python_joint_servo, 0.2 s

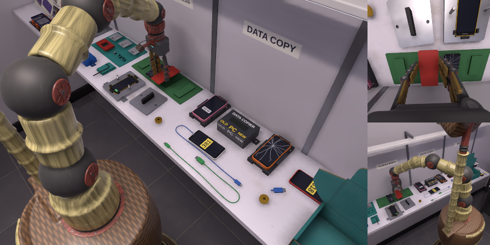R joints -30 10 59 55 0 56 34, 579 320 962, 0 0 -100, 6 100 0, 57. Torso joints 247. Camera 9 -447 1723, 43 49 -75, 71 -70 -5
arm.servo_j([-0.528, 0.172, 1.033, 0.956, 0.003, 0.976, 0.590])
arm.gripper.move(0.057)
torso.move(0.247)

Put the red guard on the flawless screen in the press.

arm.servo_j([-0.622, 0.109, 1.047, 1.011, 0.000, 0.973, 0.677])
arm.gripper.move(0.052)
